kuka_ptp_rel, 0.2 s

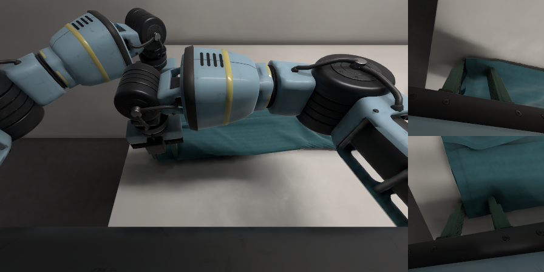R joints 115 -3 -92 89 -96 89 -96, 419 104 818, -1 0 -100, 15 -99 0, 42. L joints 112 20 -81 67 -100 92 -125, 624 131 817, -1 -1 -100, 15 -99 1, 42. Torso joints 342. Base. Head 0 57. Camera 205 0 1229, 54 0 -84, 0 -100 0

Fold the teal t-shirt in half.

R: GRIP(40.1)
L: GRIP(41.7)
